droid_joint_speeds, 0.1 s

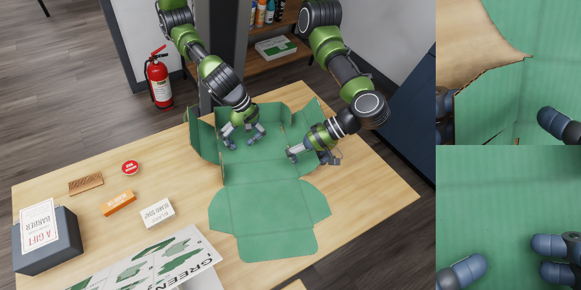R joints -18 4 94 30 -70 98, 548 -41 843, 35 -7 -93, -3 -100 7, 35, tips 0 -25 125, 12 25 130, -12 30 127. L joints 1 30 60 49 -91 88, 646 127 866, 2 -15 -99, -3 -99 15, 44, tips 0 31 130, 12 -30 131, -12 -30 131. Torso joints 674. Base. Camera 991 -194 1517, -56 10 -82, 15 99 1

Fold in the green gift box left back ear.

[0.00, 0.00, 0.00, 0.00, 0.00, 0.00, 0.72, 0.000, 0.000, 0.000, 0.000, 0.000, 0.000, 0.000, 0.000, 0.000, -0.11, -0.25, 0.43, 0.32, 0.22, 0.12, 0.65, 0.000, 0.000, 0.000, 0.000, 0.000, 0.000, 0.000, 0.000, 0.000, 0.000, 0.000, 0.001, 0.01]
